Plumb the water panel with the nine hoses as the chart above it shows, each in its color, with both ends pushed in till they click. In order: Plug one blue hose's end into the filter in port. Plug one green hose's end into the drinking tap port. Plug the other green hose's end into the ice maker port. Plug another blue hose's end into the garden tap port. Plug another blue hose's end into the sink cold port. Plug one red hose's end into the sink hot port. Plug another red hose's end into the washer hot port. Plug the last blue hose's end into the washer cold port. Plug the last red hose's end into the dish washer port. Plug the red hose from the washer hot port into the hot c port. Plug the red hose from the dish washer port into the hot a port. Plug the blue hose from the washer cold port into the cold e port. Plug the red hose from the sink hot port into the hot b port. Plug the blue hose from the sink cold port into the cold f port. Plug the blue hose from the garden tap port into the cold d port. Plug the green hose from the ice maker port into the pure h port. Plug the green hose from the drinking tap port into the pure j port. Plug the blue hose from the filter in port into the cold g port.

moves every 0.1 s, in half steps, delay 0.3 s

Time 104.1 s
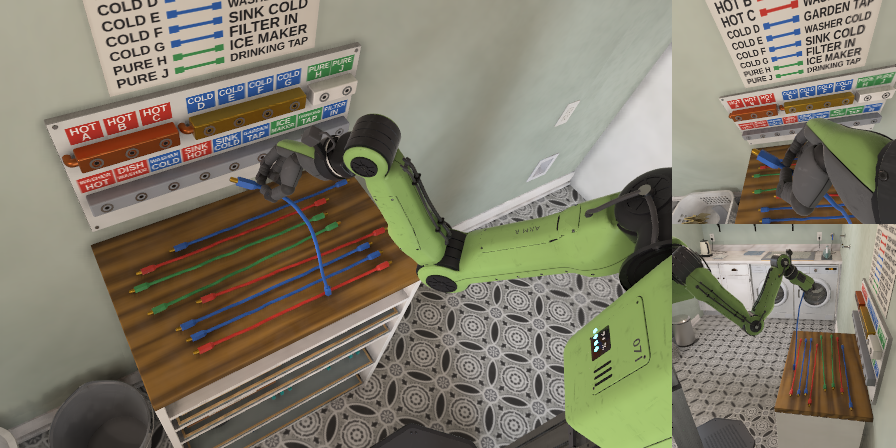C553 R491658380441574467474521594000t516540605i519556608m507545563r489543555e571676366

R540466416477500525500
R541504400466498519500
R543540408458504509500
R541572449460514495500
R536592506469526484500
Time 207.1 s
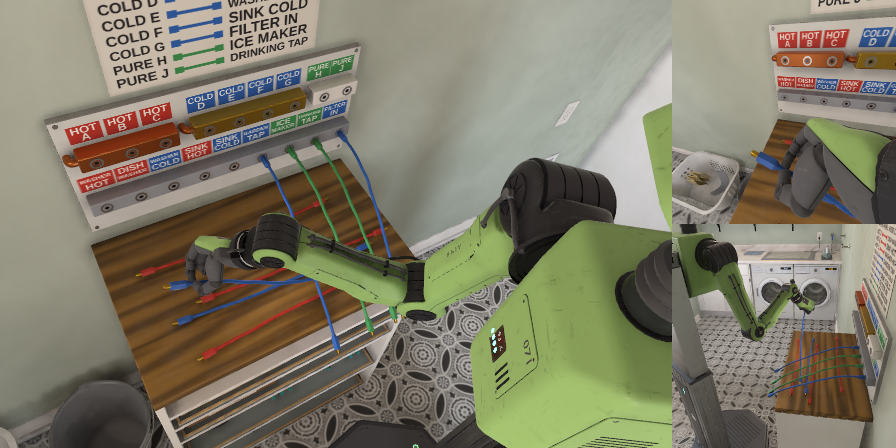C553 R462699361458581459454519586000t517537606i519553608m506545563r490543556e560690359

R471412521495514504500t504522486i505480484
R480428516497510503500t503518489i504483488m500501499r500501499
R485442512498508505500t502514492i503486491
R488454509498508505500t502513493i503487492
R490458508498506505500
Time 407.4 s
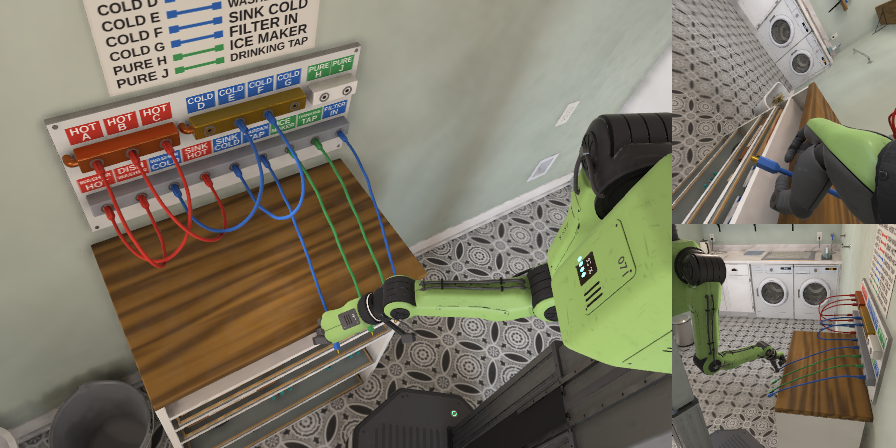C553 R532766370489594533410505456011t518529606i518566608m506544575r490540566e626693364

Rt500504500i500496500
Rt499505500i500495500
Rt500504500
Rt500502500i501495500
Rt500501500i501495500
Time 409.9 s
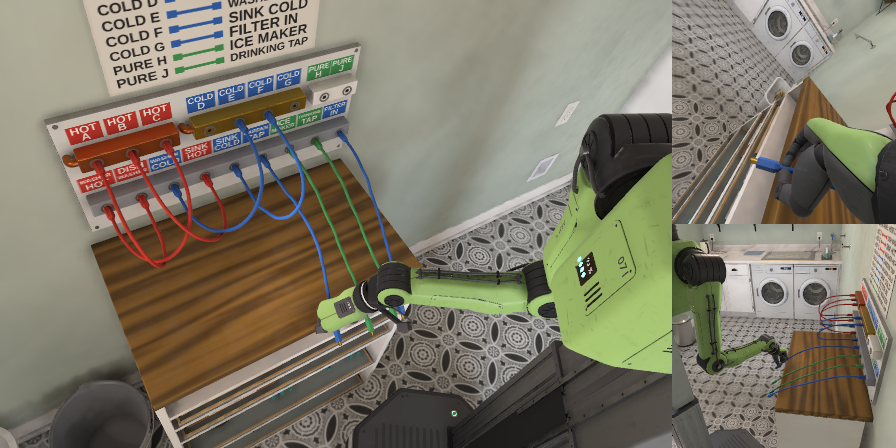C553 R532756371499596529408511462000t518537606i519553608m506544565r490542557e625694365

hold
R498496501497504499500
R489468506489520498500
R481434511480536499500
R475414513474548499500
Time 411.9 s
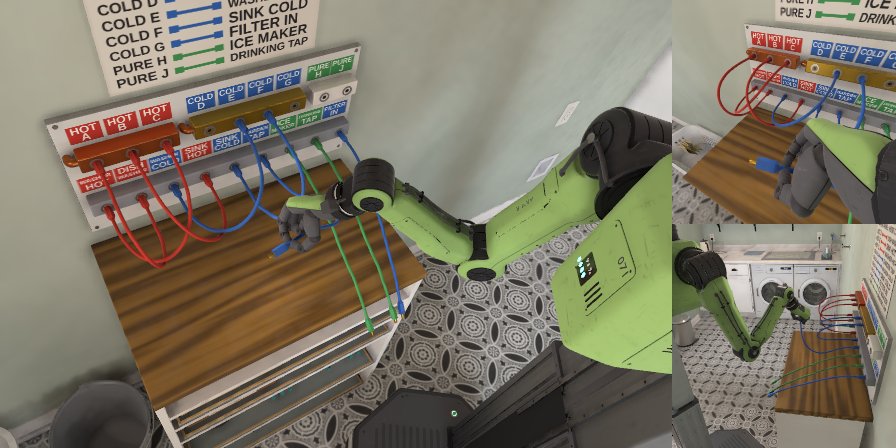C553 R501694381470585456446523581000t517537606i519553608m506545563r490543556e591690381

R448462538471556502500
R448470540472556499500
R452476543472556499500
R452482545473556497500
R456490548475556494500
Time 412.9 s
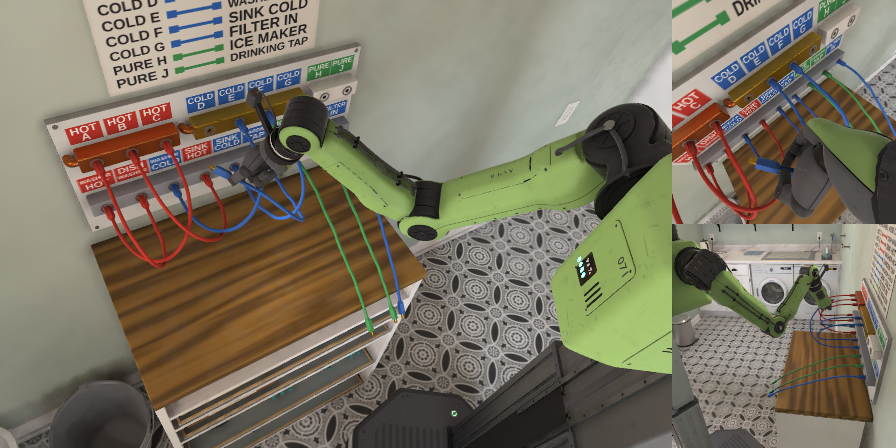C553 R474680403430566474535564569000t517537606i519553608m506545563r490543556e561672390

R483526564488548485500
R485522559494536489500
R488516549497522492500
R492510537501510496500
R497504520
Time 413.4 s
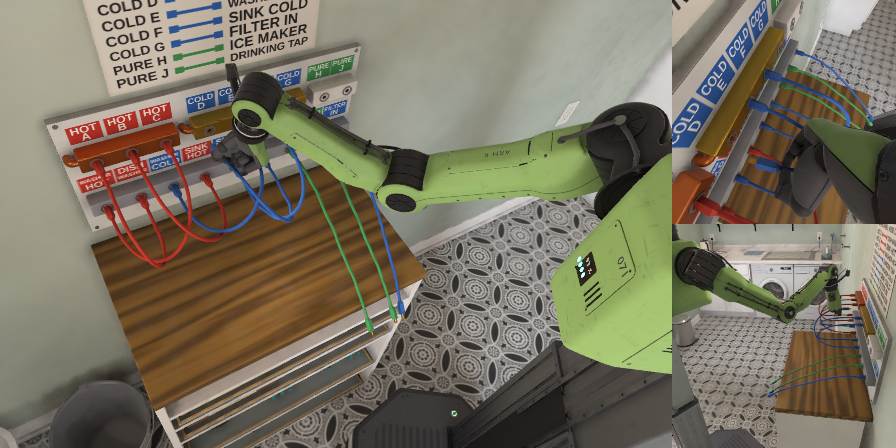C553 R468687420432573497568564536000t517537606i519553608m506545563r490543556e550659395

hold
hold
hold
hold
R499498503
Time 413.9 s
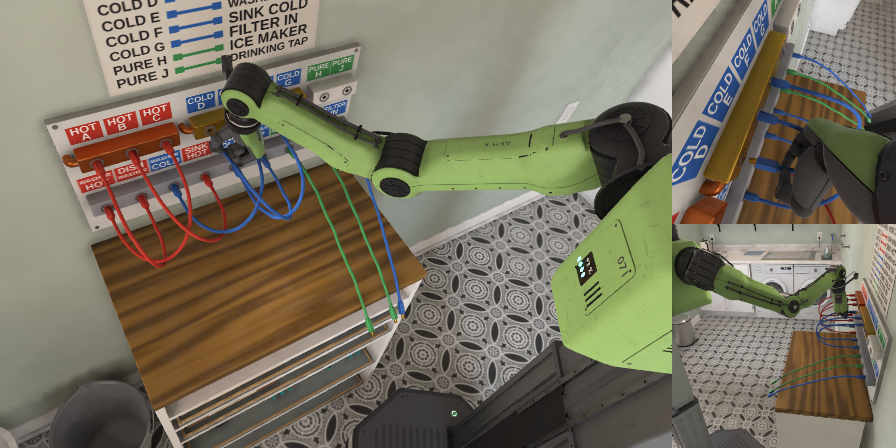C553 R467689425433575500571563533000t517537606i519553608m506545563r490543556e549655397

R498498507
R496498508
R496498506
R496498506
R496498506
R495500508
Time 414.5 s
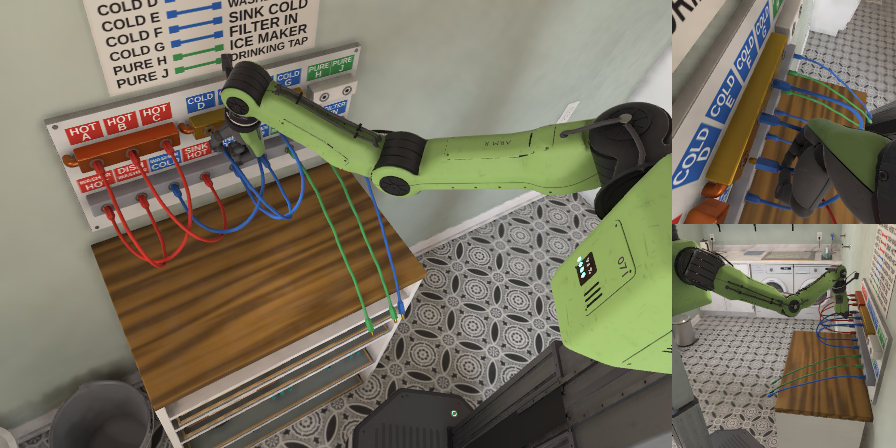C553 R466688427434575500571563533000t517537606i519553608m506545563r490543556e548654398

R493500511
R493500511
R493500511
R493500509
hold
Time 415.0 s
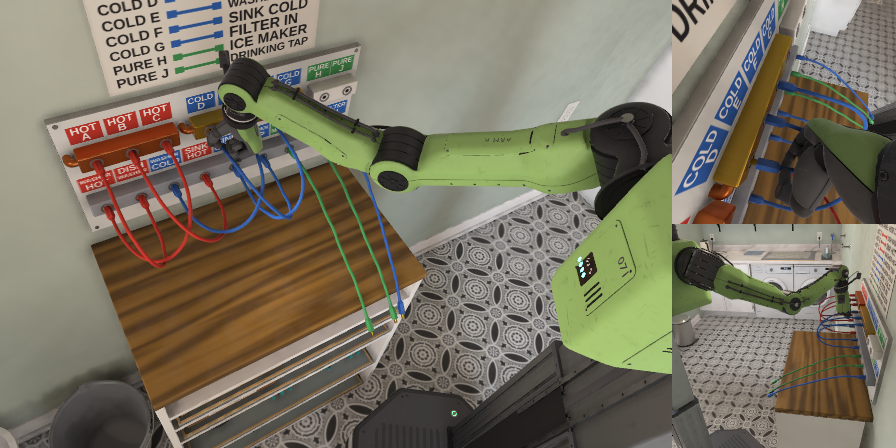C553 R465688428434575500571563533000t517538606i519553608m506545563r490543556e547652399

hold
R492502507
R489502506
R487502511498500501500
R485502518
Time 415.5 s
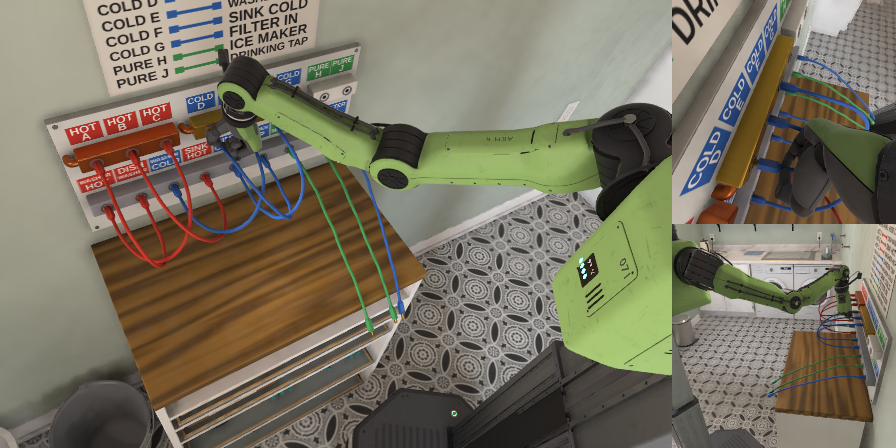C553 R465688429434575500571563533000t517538606i519554608m506545563r490543556e547651399

R485504523
R482504526
R482506526
R482506526
R487502524
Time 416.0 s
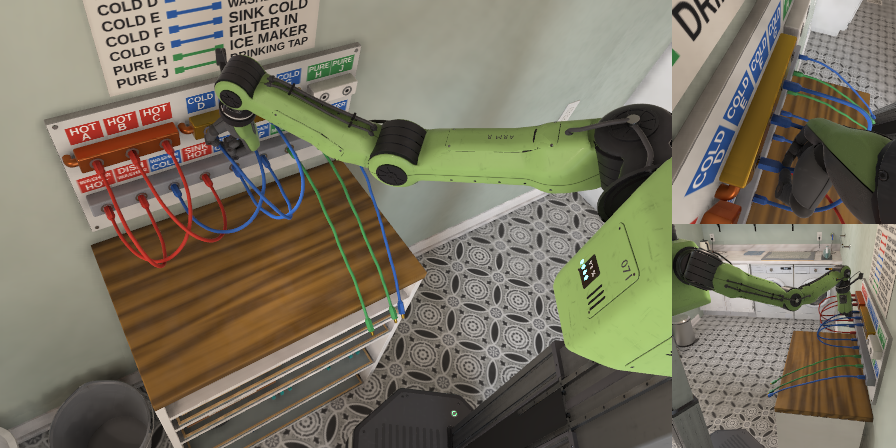C553 R464689430434575500571563533000t517538605i519554608m506545563r490543556e545648399

R490498525
R489498523
R489498523498502501500
hold
hold
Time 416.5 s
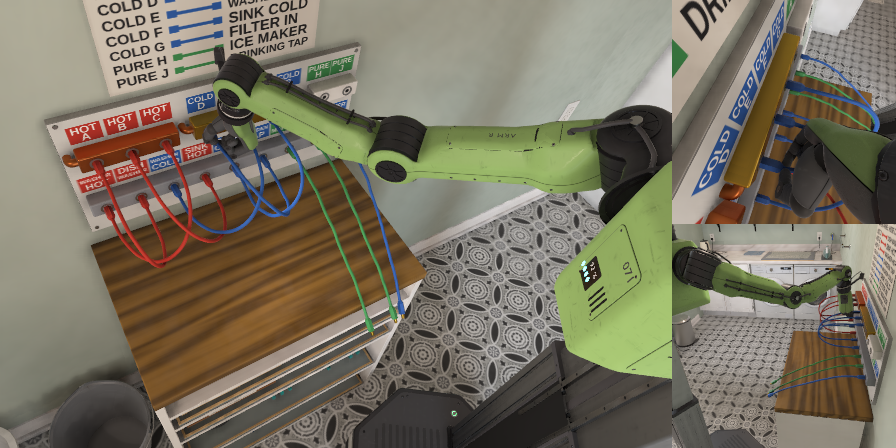C553 R463689430434575500571563533000t517538605i519554608m506545563r490543556e545647399

R496500508
R504500494
R502502495t503517489i504484487m500500502r500499502
R499500496t502504497i501498496m500500504r500499505
Rt501494502i499509499m500498508r500496507
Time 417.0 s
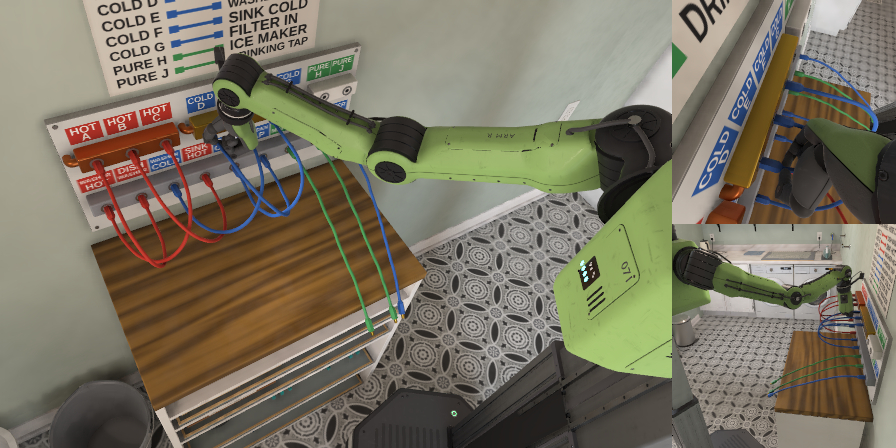C553 R463688430433574501571563532000t517538606i519554608m506545563r490543556e546650399

R499500496t501492501i499511500m500499509r500498507
Rt501491501i498510500r500499505
R499500498t500496500i499507501m500500502r500501503
Ri499504500m500500501
R503498497500500500500t500501500m500500501
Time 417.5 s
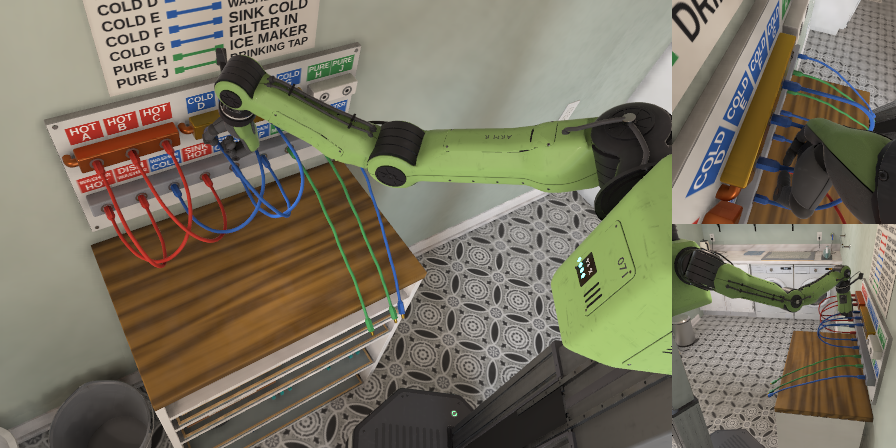C553 R464689430433575501571563532007t518531607i518562607m506543572r490540564e546650399

R510490498502500499500
R517482500
R526472501504502499500i500499500
R532466501
R534464500504502499500i500499501
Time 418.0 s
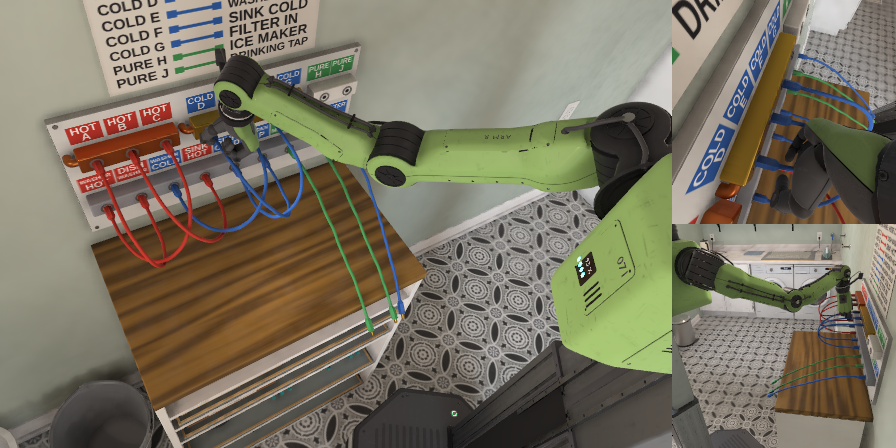C553 R464688429434575500571563533011t518529606i517567607m506543574r490540566e547651399

R534468500
R522480501501500497500i500499500
R507494502
hold
R498502501500500500500
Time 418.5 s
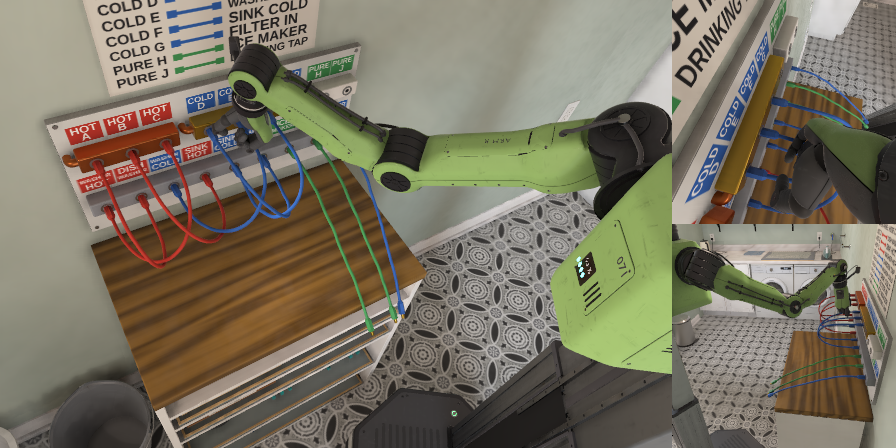C553 R472679429434575503572561534010t518530606i517566608m506543574r490540566e550655400

B499500500
B491500500
B476500501
R506496498 B460500501
B451500501
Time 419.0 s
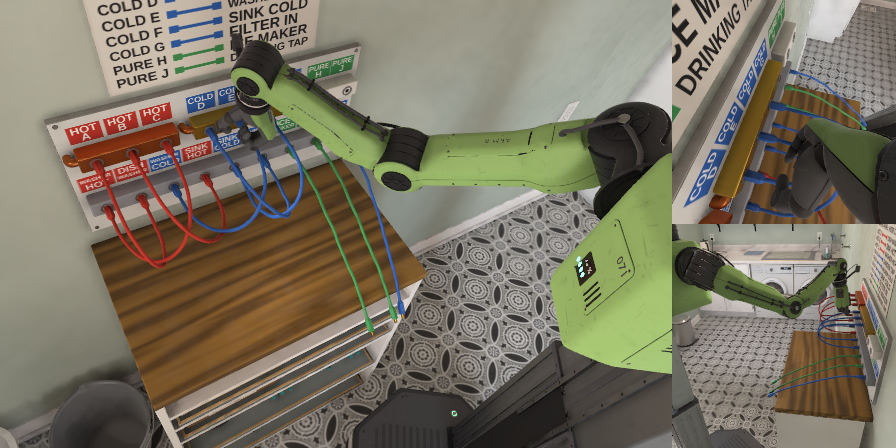C553 R472680430435576503572561534009t518530606i518565608m506543574r490540566e551655401

B449500501
B453500501
B465500501
B482500501
hold
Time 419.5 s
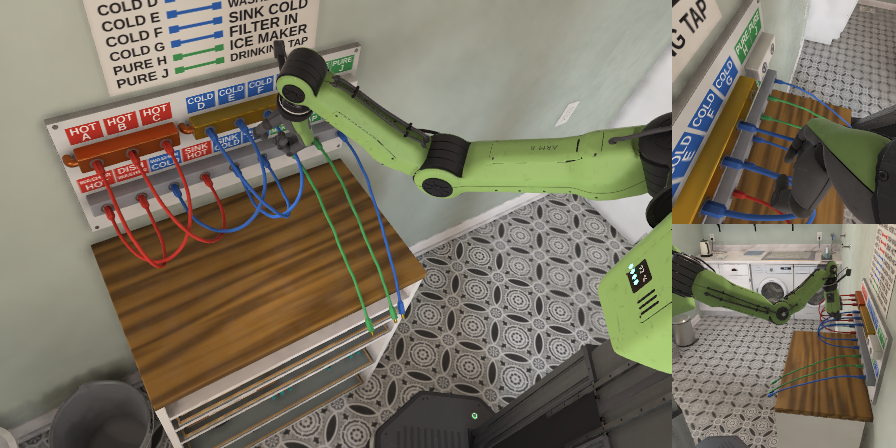C553 R495679427434575503572561534009t518530606i518565608m506543574r490540566e575655398

hold
hold
hold
hold
hold
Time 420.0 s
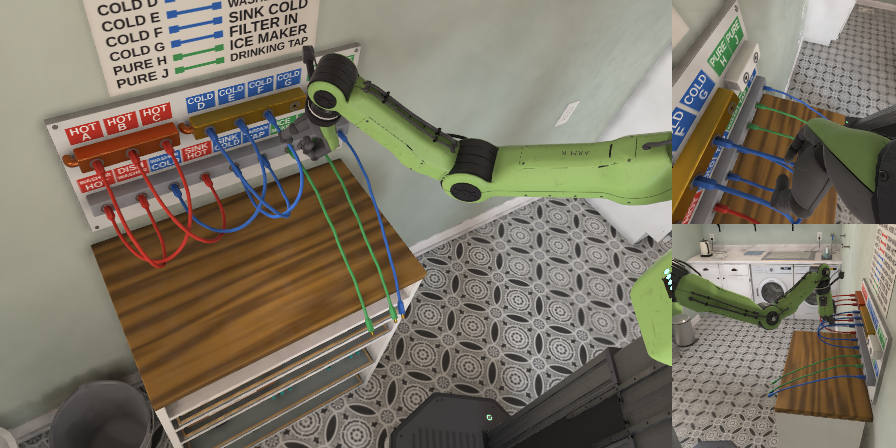C553 R500680426435576503572561534009t518530606i518565608m506543574r490540566e579655398

hold
hold
hold
R514518493504472494500t500498500i500501500
R526538484511446490500
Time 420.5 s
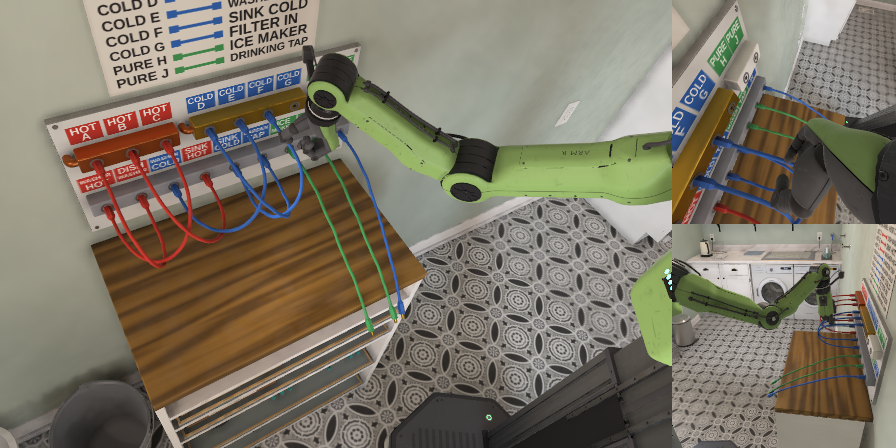C553 R501679426435576503572561534009t518530606i518565608m506543574r490540566e579655398

R530548478512434487500
R530548477512434485500
R531548474512434485500
R533546473512434487500
R534546471512434487500
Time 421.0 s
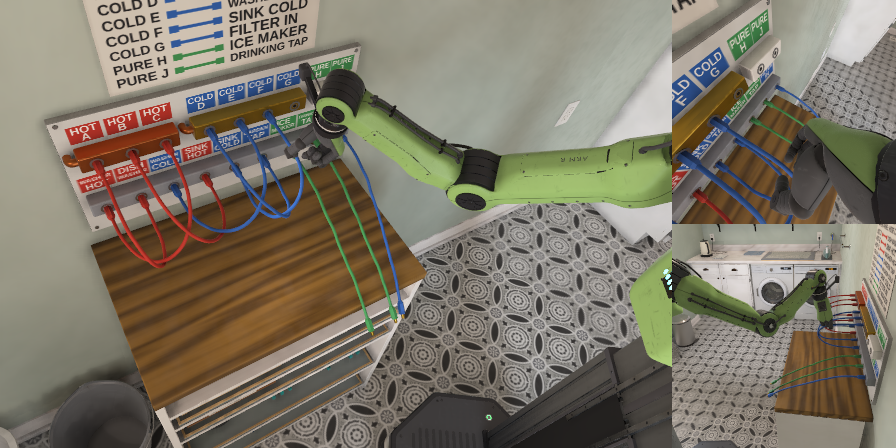C553 R506687422443581485557552563012t518528606i518566608m506543574r490540566e586664398

R535546468512434487500
R535548466512434487500
R534548464513434489500
R531550463513432489500
R531552461512432491500
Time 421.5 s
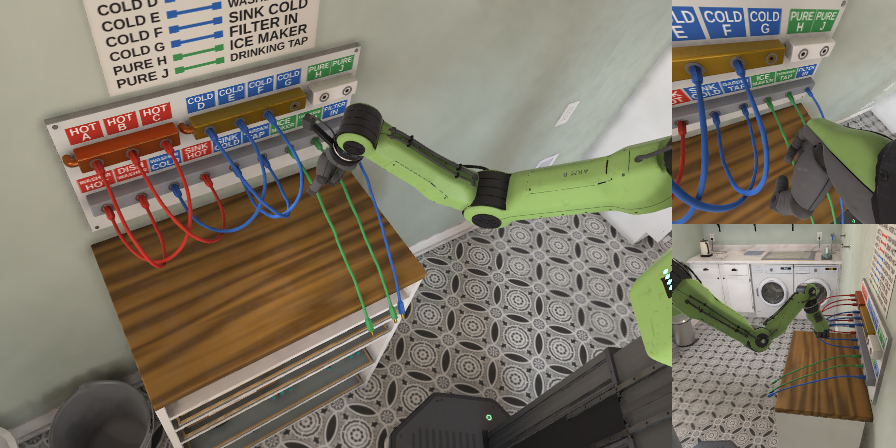C553 R516700414470590468514538591012t518528606i518566608m506543574r490540566e598675396

R529552458512434493500
R531552455513434495500
R533552456513432495500
R532552454514432497500
R532552452515434499500
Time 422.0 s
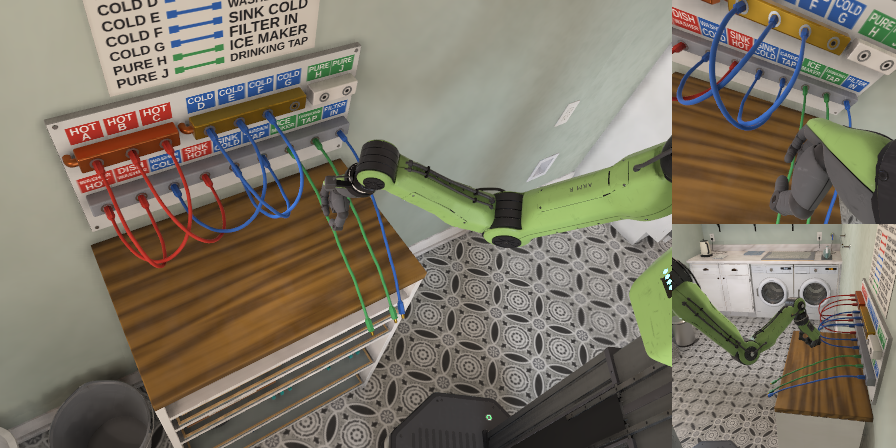C553 R526714404498595469460528587012t518528606i518566608m506543574r490540566e610683392

R534552452515434499500
R536554451517434500500
R537554449518434502500
R540552447518434504500
R542552445519436506500
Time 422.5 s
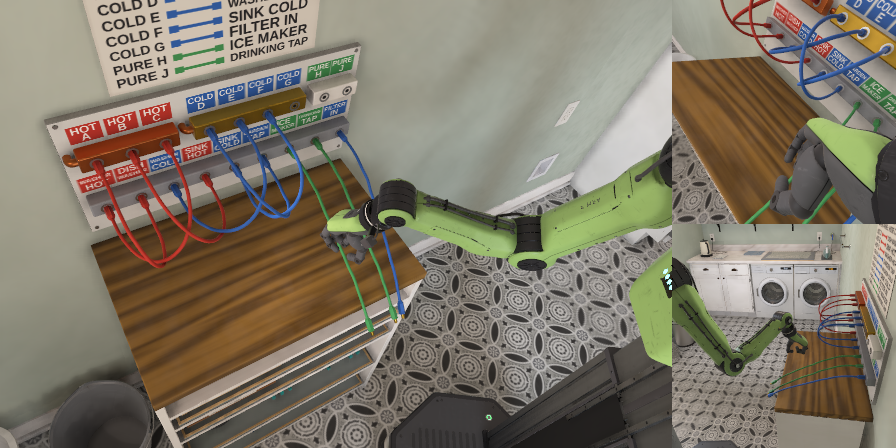C553 R536728393515598487416519550012t518528606i518566608m506543574r490540566e624690384

R542550446520438508500
R543550448522438509500
R544550450525440510500
R542554457525446510500
R530560478524458508500
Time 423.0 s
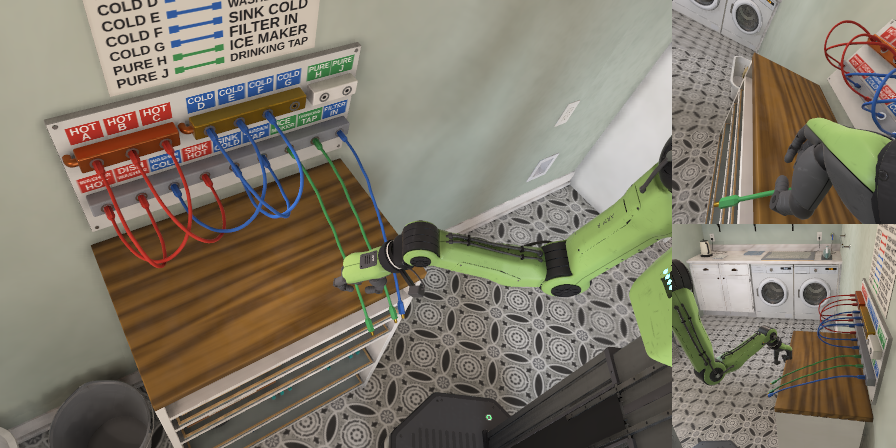C553 R546742380510599514401510497012t518528606i518566608m506543574r490540566e640694373

R515560501519472506500
R506540506511486502500
R501514504
R500502500
hold
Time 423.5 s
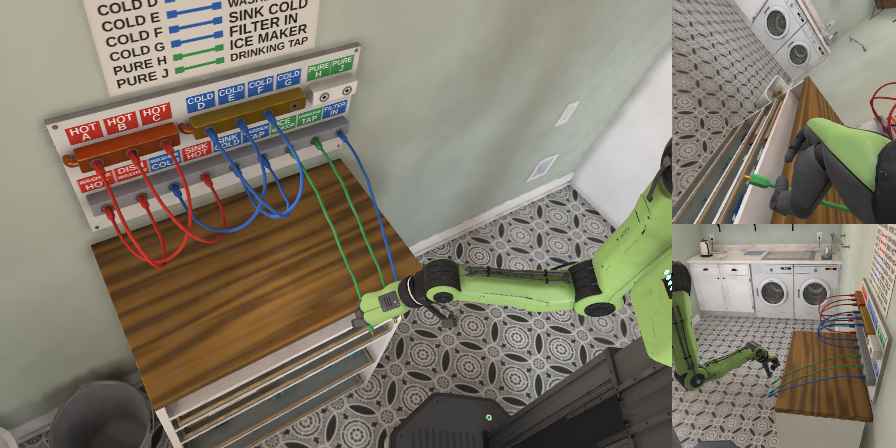C553 R554757375494594535408508461012t518528606i518566608m506543574r490540566e649694368

R501502502499502503500i500501500
R497518514499506509500
R493536528497510516500
R491538529498508513500
R491530522499504504500
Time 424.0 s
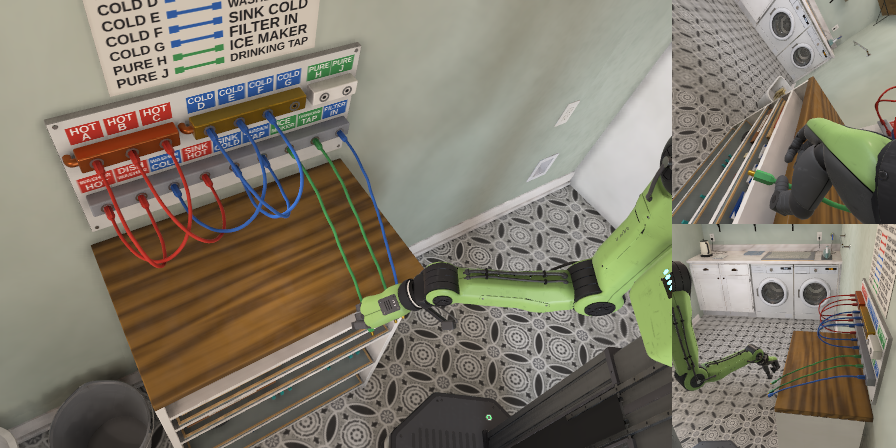C553 R554758376492593535408507461012t518528606i518566608m506543574r490540566e649694369

R493518515
R497510510502500499500
R499506504
R501502502500500500500
hold
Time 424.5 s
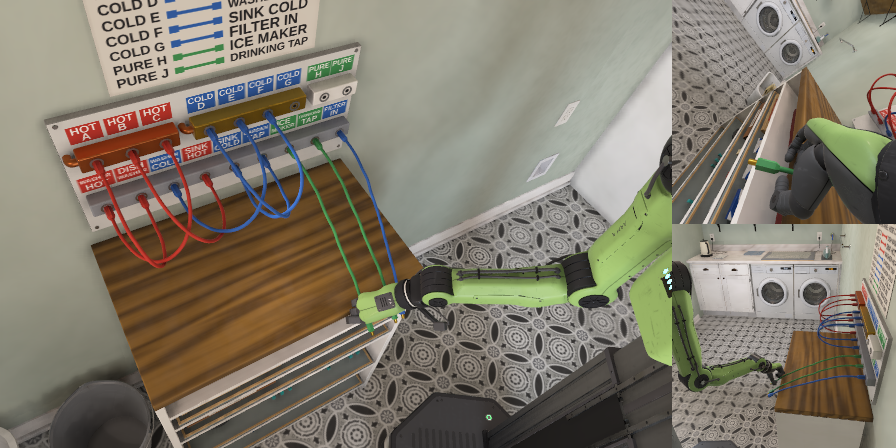C553 R551766382488593535406501466012t518528606i518567608m506543574r490540566e647694372

Rt500504500i500496500
Rt500505500i500495500
Ri501495500
Ri501495500
Rt500501500i501495500
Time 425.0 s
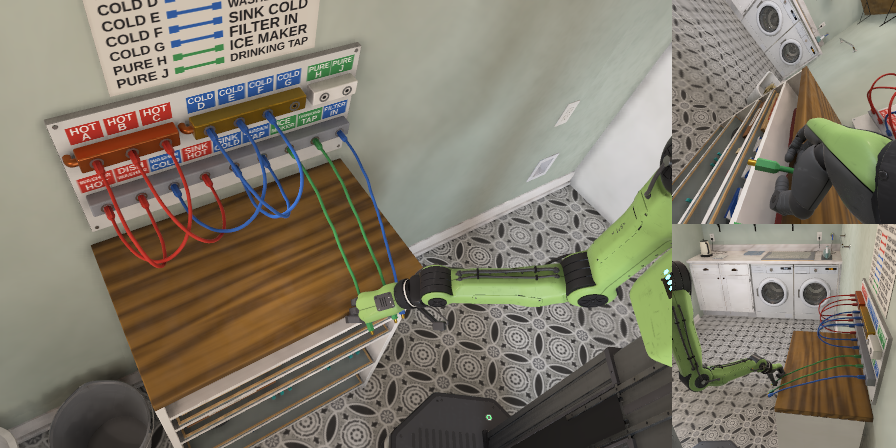C553 R551766382488593535406501466009t518530606i518565608m506543574r490540566e647694372

Rt500501500i500495500
Rt500502500i500495500
Rt500503500i500495500
Rt500504500i501495500
Ri501494499
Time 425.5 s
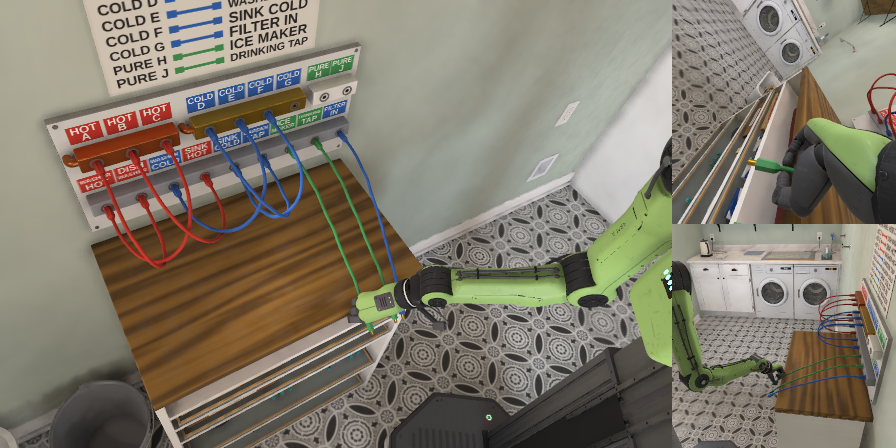C553 R551766382488593536406501466002t518534606i519557608m506543574r490540566e647694372

Rt500504500i501497499
Rt500504497i501494496
Rt502515491i503485490m500500498r500500498
Rt503523484i505478482m500500497r500500497
Rt504525482i506476480m500500497
